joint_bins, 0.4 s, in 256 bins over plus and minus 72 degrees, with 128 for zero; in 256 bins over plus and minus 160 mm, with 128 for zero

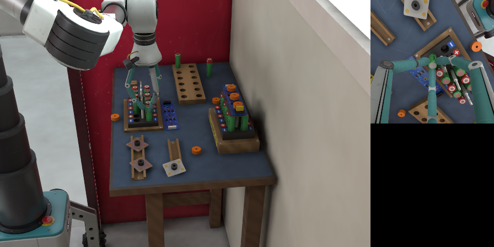R joints 66 39 -96 119 63 -81 -30, 452 -92 68, 0 0 -100, -38 93 0, 13, tips 0 -12 199, 12 7 199, -12 7 199. Torso joints 455. Camera 410 -1320 804, 10 83 -55, 99 -12 -1

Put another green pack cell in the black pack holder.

128 128 128 128 128 128 128 24 128 121 130 136 133 131 119 133 131 128
